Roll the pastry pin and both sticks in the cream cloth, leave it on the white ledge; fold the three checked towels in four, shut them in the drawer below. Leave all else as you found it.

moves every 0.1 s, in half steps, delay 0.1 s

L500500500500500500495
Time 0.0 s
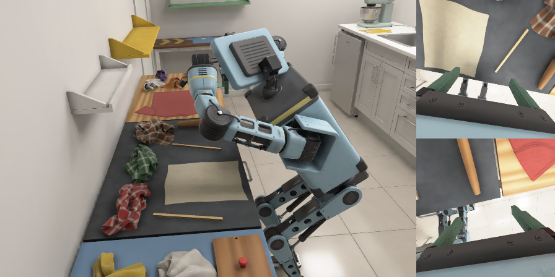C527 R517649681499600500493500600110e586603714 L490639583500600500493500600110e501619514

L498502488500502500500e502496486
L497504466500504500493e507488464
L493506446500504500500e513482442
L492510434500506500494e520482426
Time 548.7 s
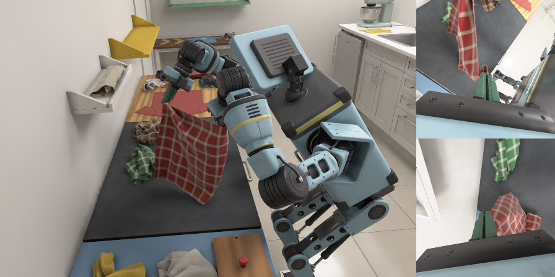C527 R459612546449580470569559541002e514602626 L510613503489583555585479549002e543623426

R577500546496498492500 L524498515496496506500
R581500548496498492500 L526498517498496506500
R583500548496498492500 L524500515498494506500
R583500550496498492500e524502567 L524500515496494506500
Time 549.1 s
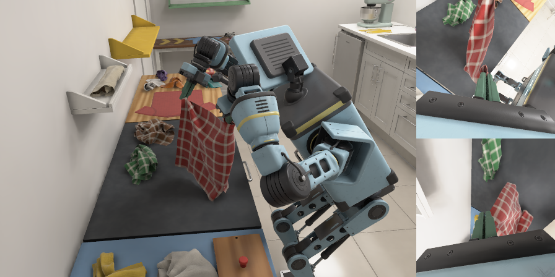C527 R476612556453582466571558540002e517603641 L515613506483583553584484552002e544621425

R585500550494498492500e528500565 L526498515496496506500
R585500550494498492500e529504559 L526498515498496506500
R583500550496498492500e531506557 L524498515498496506500
R579500548496498492500 L524498513498496506500
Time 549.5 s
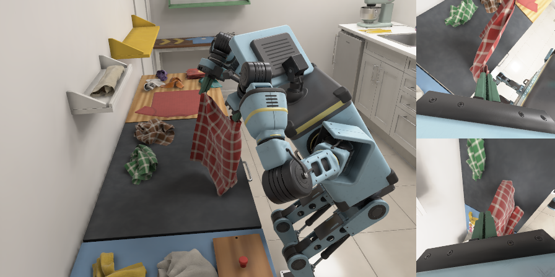C527 R495612567457582462573556539002e524604655 L520612509477584550582489556002e545619426

R575500546496498492500 L524498513498496506500
R573500544496498494500 L520500512496496504500e506482500
R569498540496498494500 L518500512496496504500
R563498536496498492500 L518498510498494506500
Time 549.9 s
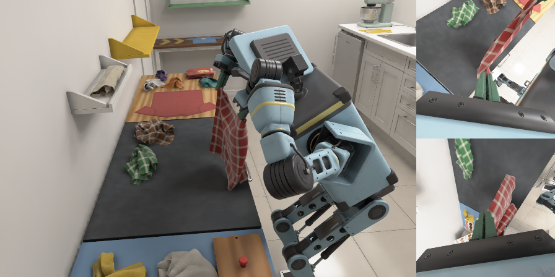C527 R511612577461582459575554538002e531606665 L525612512472584547581494558002e546615426

R553500531496498492500 L516500508498494506500
R545500529496498492500 L512500506496496506500
R537500523496498492500 L510498504496496506500
R530500517494498494500 L508498504496496506500
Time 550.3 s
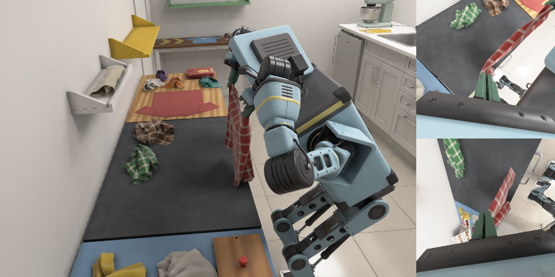C527 R521612583466583456578551537002e536608671 L528612514466583544579499562002e546612427

R520504510496498494500 L504504502498494504500
R508510506498498494500 L500510500498494500500
R498526502500498492500 L494526498500494494500
R490542500502498492500 L488542498500494490500
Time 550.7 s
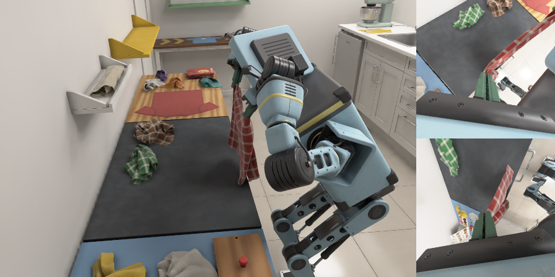C527 R523615584471584454579548537002e537610674 L528615514465584542576500565002e546613427

R478550499502496494500 L480550496500492488500
R470550499504496494500e494524504 L470548495500492488500
R460548499504496492500e492522502 L458548495500492488500
R450548499504496492500 L452548493502492486500
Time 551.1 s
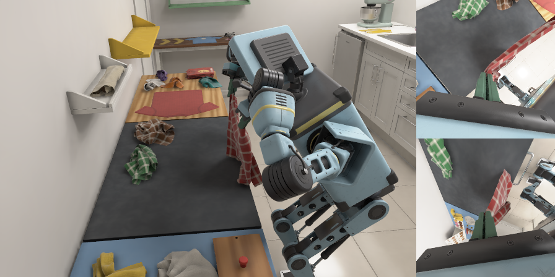C527 R517625584476586455581543540002e535616674 L522625514470586541572493569002e544619426

R444550499504498494500 L446550493502492486500
R442550497504498494500 L442550493500490488500e492528500
R444550497504496494500 L444550493500490488500e492524502
R446550499504496494500 L446548493500492488500e488526506
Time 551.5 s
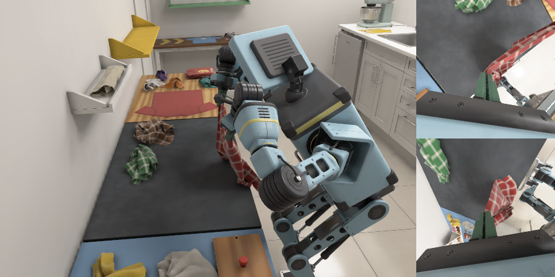C527 R505636583482588456582538543002e531622673 L510636513476588540567485573002e542626426

R448550499504496494500 L448548493500492488500e488526508
R452552499504498492500 L452550493500490488500e490524506
R454550499504498494500 L454552493498490488500
R454550499504496494500 L454552493498490488500
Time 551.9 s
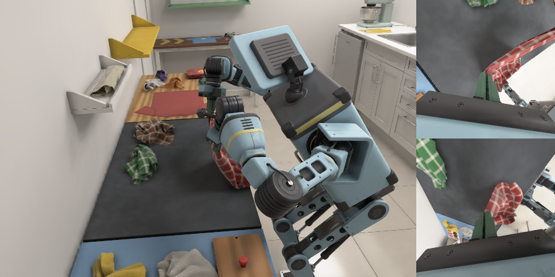C527 R493648582488590458583532546002e527627670 L498648512483590539560478577002e539631427

R454552499504496494500 L454552493498490488500
R454552499504498494500 L454552493498490490500
R456552499504498494500 L454552493498490490500
R454552499504496494500 L454550493498492488500
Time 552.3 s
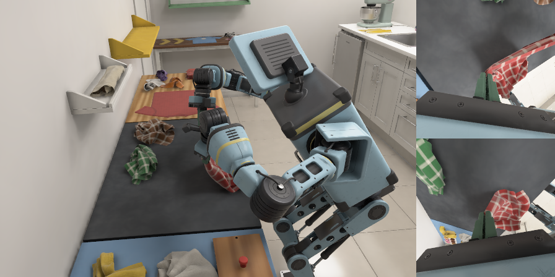C527 R485657581493591460583528548002e523633666 L490657512487591538553474581002e536637430

R454550501504496494500e484514482 L452548491498492488500
R454548501504498494500 L452548491498490488500
R454546499504498494500 L452546491498490488500
R452546499504496492500 L450546491498490488500
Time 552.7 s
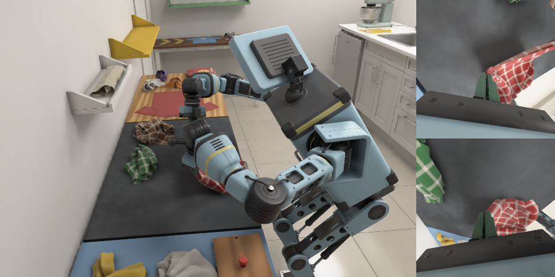C527 R475667580498592462583523551002e519636661 L480667511494592538546469583002e532641435

R448542501504496492500 L448544491496488488500
R446542501506496492500 L446542491496488488500
R444540499506496492500 L444542491494488488500
R444538499504498492500 L442540489494488486500
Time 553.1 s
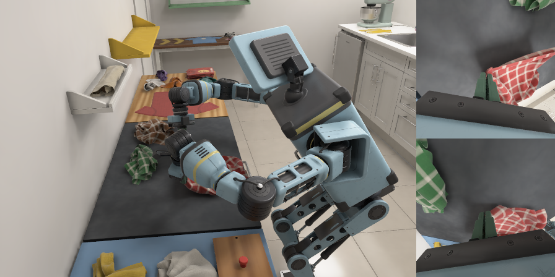C527 R463676579505593464583516553002e514640652 L468676510500593536536466587002e527644443

R446538501506498492500 L444538491496488486500
R450536501506496494500 L448538491496488488500
R454534501506496494500 L452538489494488488500
R460534501504496492500 L458536491494488486500
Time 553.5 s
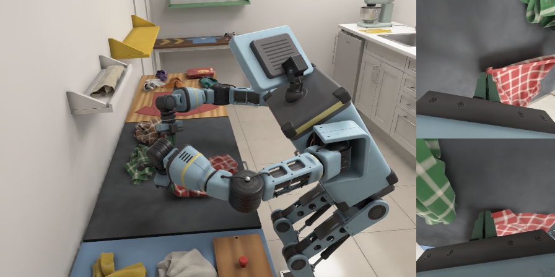C527 R452684579511594467583510556002e509642640 L457684510507594535525465590002e521645454

R468534501504496492500 L466534493494488488500
R474534501506498494500 L472534493494488488500
R480528502506498494500 L478530493494488488500
R486524502504496494500 L484524494494490490500
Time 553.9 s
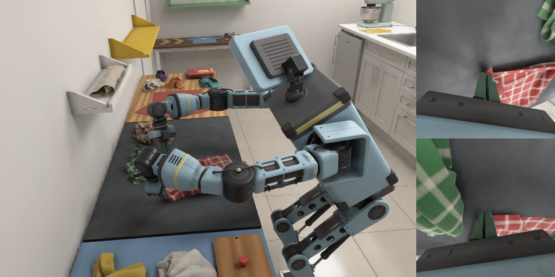C527 R446691578517594469582504557002e506643628 L451691509514593533514465593002e516645466

R492514502504498496500 L492514494
hold
hold
hold
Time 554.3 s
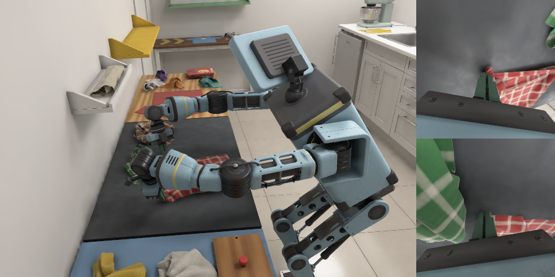C527 R445692578519594471582501558002e505643624 L450692509515593532511466593002e516645469

hold
L500500500500500500500
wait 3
L500500500500500500500
hold
hold
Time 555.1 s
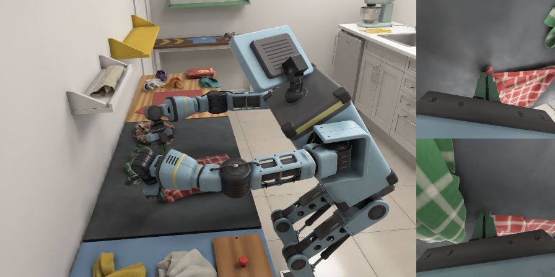C527 R445693578519594471582501558002e505643624 L450692510515593533511465593002e516645469

hold
L500502498500500500508
L500502496498500500500
L498504494496498500500
R500500500 L498504496
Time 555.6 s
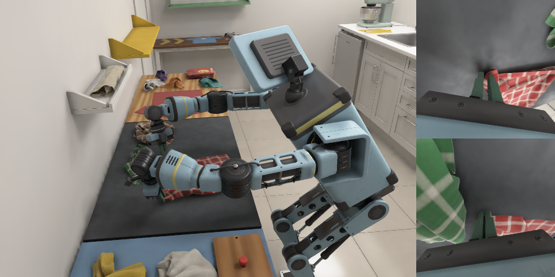C527 R445693579519594471581501558002e505643624 L450692509515594532511466594010e516645469

L500502498498500500511
hold
L500498500500500500504
L500484500
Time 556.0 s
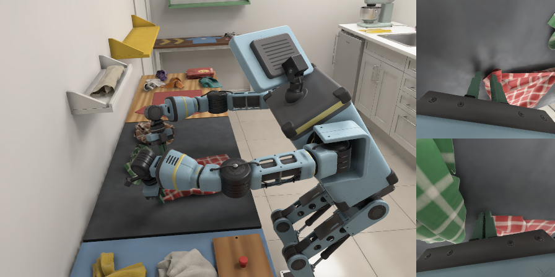C527 R445693579519594471581501558002e505643624 L450692508515594531511467594025e516645469

L498466496500500500504
L498454494
L498452494
L498464496
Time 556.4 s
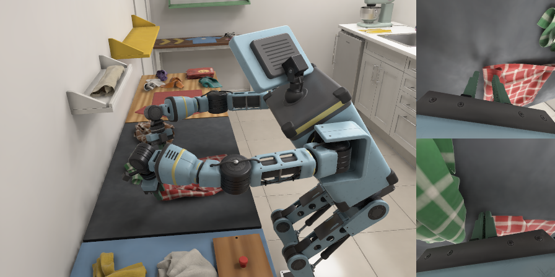C527 R445693579519594471581501558002e505643624 L449683507515594531511467594029e515640469

L500484498
hold
hold
hold
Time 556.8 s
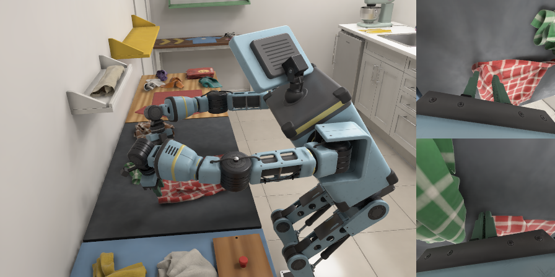C527 R445693579519594471581501558002e505643624 L449681507515594531511467594029e515639469

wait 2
L500500500500498500500
L504496506496486500500
L512492512490474500500
L518490518488470500500
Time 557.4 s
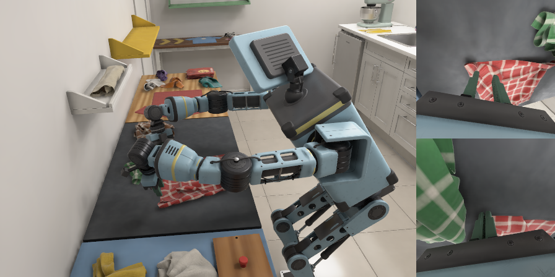C527 R445693579519594471581501558002e505643624 L450681508513595530504469595029e516639466

L521488523490468500500
L525488529490468500500
L527486533488468498503
L531486535488468498500
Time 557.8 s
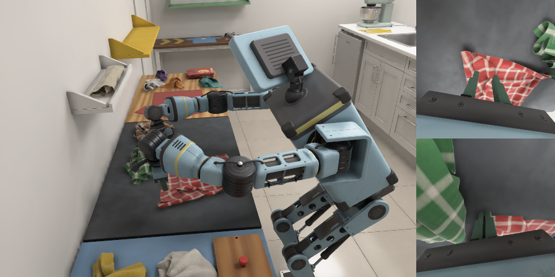C527 R445693579519594471581501558002e505643624 L455678513506597524480478596029e518638461

L533486539490470500500
L535486541490470500500
L537486543488468498500
L539488545488468498500
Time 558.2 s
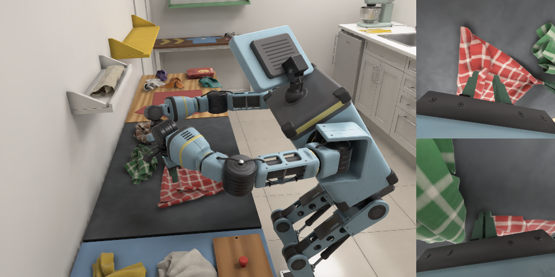C527 R445693579519594471581501558002e505643624 L464675523502599515455488588032e517636461

L539490547490468500500
L539492547490468500500
L539492547488468498500
L537494547488468498500
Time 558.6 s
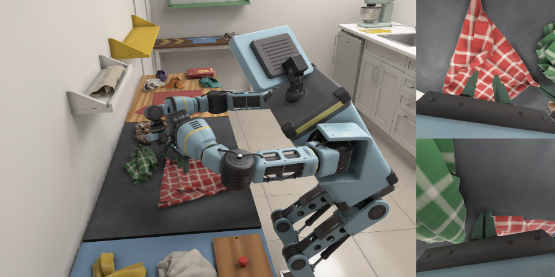C527 R445693579519594471581501558002e505643624 L472673532500600507437494577032e516633467

L537496547490470500500
L539500549494468500500
L539506555498466498500
L540510563500466498500
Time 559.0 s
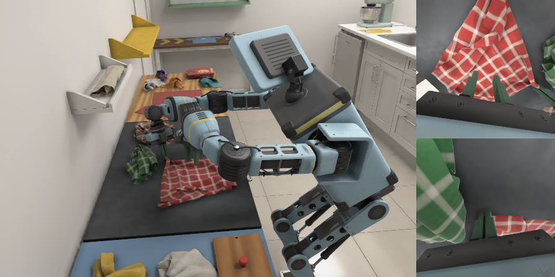C527 R445693579519594471581501558002e505643624 L480673543499600500420499560032e514632475

L544514569500468500500
L546518571500468500500e495498550
L546520573502466500500
L546522575502466500500
